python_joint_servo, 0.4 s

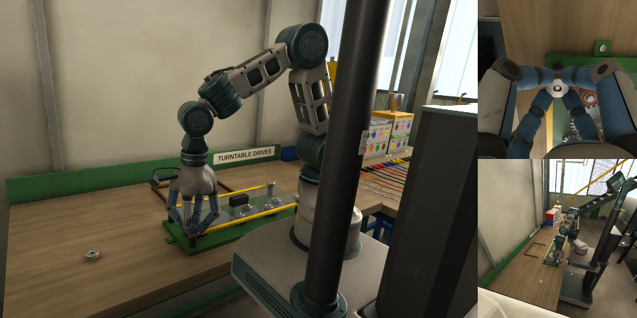R joints 42 -116 15 117 0 48 117, 279 219 74, 0 0 -100, 73 -69 0, 20, tips 0 -19 156, 19 0 157, 0 21 157, -21 0 157. Torso joints 583. Base. Camera -290 505 443, 77 -56 -30, -57 -82 6
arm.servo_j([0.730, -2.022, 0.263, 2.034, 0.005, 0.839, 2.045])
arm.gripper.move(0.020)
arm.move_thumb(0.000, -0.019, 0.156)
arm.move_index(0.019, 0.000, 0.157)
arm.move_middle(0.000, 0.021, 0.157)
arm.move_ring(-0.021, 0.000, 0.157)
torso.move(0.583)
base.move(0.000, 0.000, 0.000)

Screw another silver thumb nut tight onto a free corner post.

arm.servo_j([0.752, -2.040, 0.269, 2.024, 0.008, 0.845, 2.360])
arm.gripper.move(0.005)
arm.move_thumb(0.000, 0.002, 0.146)
arm.move_index(-0.012, 0.000, 0.136)
arm.move_middle(0.000, -0.013, 0.135)
arm.move_ring(0.013, 0.000, 0.134)
